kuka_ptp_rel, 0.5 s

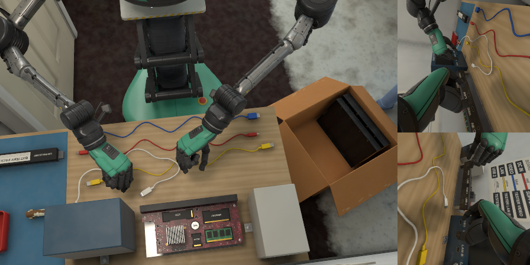R joints 70 52 -66 99 54 -45 -24, 636 -179 85, 53 -24 -81, 46 89 4, 16, tips 15 25 124, 15 69 126, 7 43 74, -10 40 66, -22 39 59. L joints 99 40 -101 95 80 -27 -38, 617 34 99, 61 0 -79, -5 100 -4, 17, tips 15 -25 124, 15 -69 125, 7 -43 73, -10 -40 66, -21 -39 59. Torso joints 226. Base. Camera 883 12 1004, -37 5 -93, 13 99 0

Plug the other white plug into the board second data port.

R: PTP_REL {A1 -0.69, A2 -13.42, A3 -2.11, A4 -2.64, A5 -23.57, A6 -13.89, A7 26.21}
R: GRIP(16.2)
L: PTP_REL {A1 -1.04, A2 5.73, A3 3.94, A4 -1.07, A5 15.64, A6 -4.00, A7 -18.98}
L: GRIP(16.2)
